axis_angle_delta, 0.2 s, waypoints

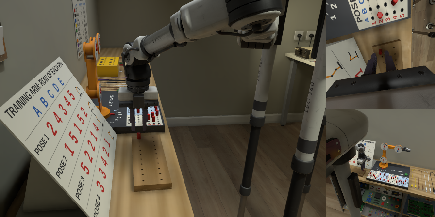R 595 41 60, 0 -1 -100, -100 0 0, 23. Camera 610 815 430, -11 -92 -37, -99 11 1

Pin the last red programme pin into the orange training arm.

position: 0.0 0.0 -0.3; rotation: 0.99 -0.04 0.16 0.2
